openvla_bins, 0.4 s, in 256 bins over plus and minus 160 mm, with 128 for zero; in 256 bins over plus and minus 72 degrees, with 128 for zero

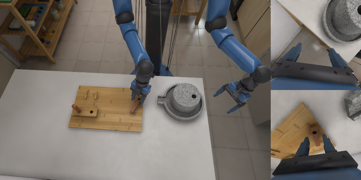R 14 55 907, -14 70 70, 87 43 -25, 46. L 452 66 843, -28 58 77, -44 -79 43, 94. Base. Camera 883, -3 -46 -89

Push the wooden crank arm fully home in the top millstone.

128 135 143 128 129 128 124 128 128 128 128 128 128 255 128 128 128
